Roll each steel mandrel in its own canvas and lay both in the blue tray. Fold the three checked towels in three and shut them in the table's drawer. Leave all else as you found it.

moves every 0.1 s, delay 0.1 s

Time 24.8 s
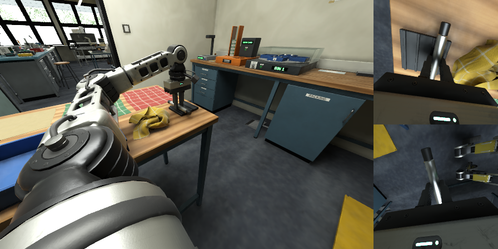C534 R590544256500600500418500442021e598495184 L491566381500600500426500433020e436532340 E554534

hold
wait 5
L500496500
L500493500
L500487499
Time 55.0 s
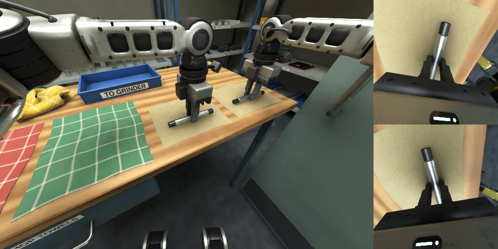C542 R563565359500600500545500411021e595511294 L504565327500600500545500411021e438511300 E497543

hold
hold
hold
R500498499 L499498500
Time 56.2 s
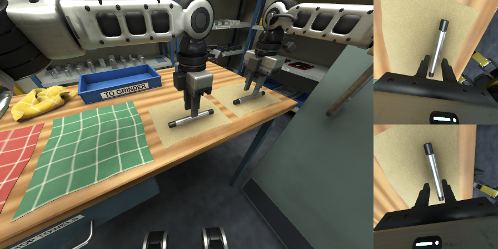C542 R560558357500600500545500411031e595508294 L503558326500600500545500411031e436506299 E497543

R483500483 L492501488
R478501478 L490501485
R475501475e503493495 L488501483
R473501473 L488501482
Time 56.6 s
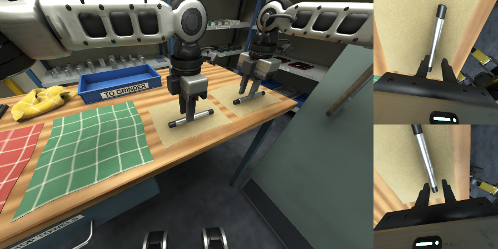C542 R553558349500600500545500411031e596507292 L500558321500600500545500411031e432506298 E497543

R472501471 L488501481
R473502472 L488501481
R475502474 L488502482
R478502478 L489502484
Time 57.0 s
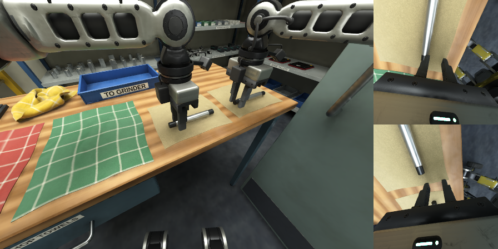C542 R541559338500600500545500411031e597505291 L494559313500600500545500411031e425506296 E497543

R482502482 L491502488
R486503486 L493503491
R489505489 L495505493
R492506491 L496506495
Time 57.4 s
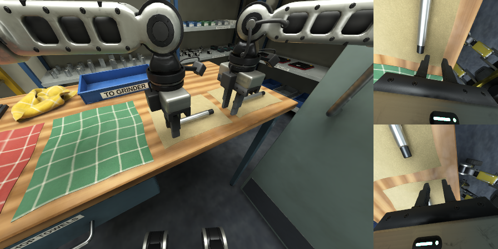C542 R534560330500600500545500411031e595504291 L491560308500600500545500411031e420506294 E497543

R493507493 L496507496e496499498
R494507495 L496508496
R496506497 L498506498
R498504498 L499504499
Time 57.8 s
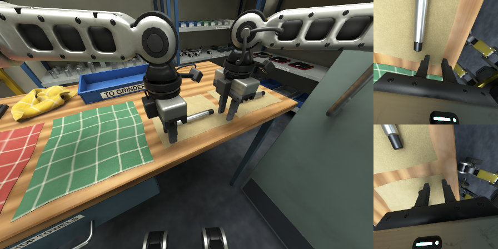C542 R531563327500600500545500411031e594504292 L489563306500600500545500411031e418506294 E497543

hold
hold
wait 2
R500503501 L500502500
R500505502 L499505500
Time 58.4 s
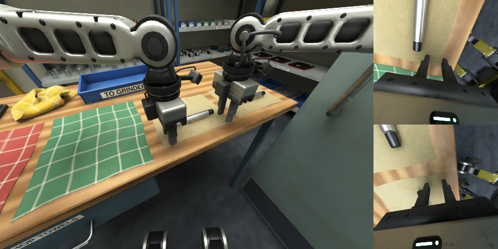C542 R531564327500600500545500411031e594504292 L489564306500600500545500411031e418507294 E497543

R500506502 L499506501
R500506502 L500506501
hold
hold
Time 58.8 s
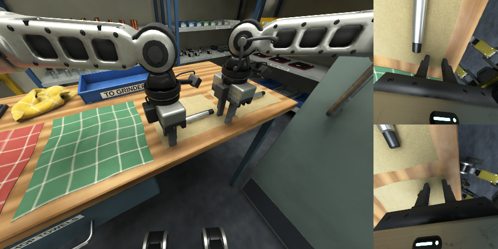C542 R531566328500600500545500411031e594506293 L489566306500600500545500411031e418508294 E497543

hold
R500500500
R500501500 L500501500
R500503500
R500504500 L500502500
R501504500
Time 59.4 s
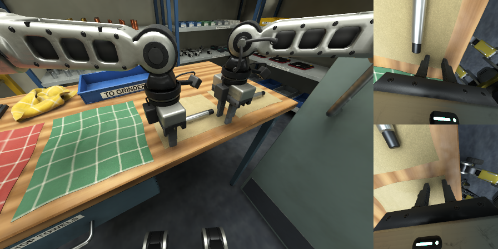C542 R531567328500600500545500411031e594506293 L489567306500600500545500411031e418508295 E497543

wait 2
L500503500
R500503500500500500497 L500503500500500500497
R500503501 L499502501
R499503502500500500496 L499502502500500500493
R499503503 L498502503
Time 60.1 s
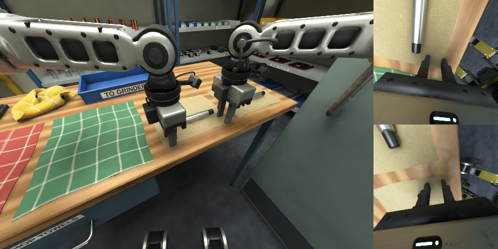C542 R531567328500600500545500411028e594506293 L489567306500600500545500411028e418508294 E497543

R499504503500500500496 L498502503500500501496
R499503503 L498503503
R499503503500500500496 L499503502500500500496
R499503503 L498503503
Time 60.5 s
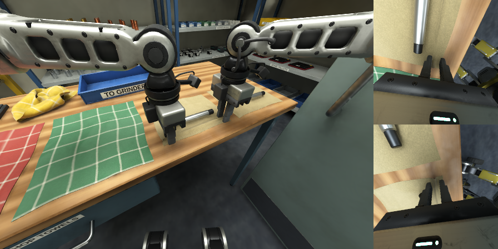C542 R530567329500600500545500411016e593506294 L488567307500600500545500411016e417508294 E497543

R499503503500500500496 L498502503500500500496
L498502503
R499503502500500500497 L498503502500500501497
R499504503 L498503502
